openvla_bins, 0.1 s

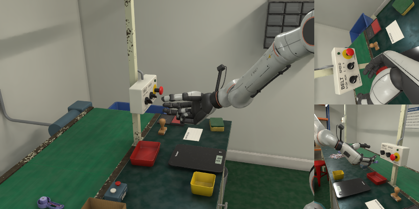R 40 -4 1200, -100 0 8, 7 40 91, 61, tips 21 25 177, 33 108 178, 9 108 178, -14 57 94, -30 55 84. Camera 1464, -3 -92 -39

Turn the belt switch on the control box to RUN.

126 129 132 125 131 131 115 128 128 128 128 128 128 128 128 128 128 128 128 128 128 128
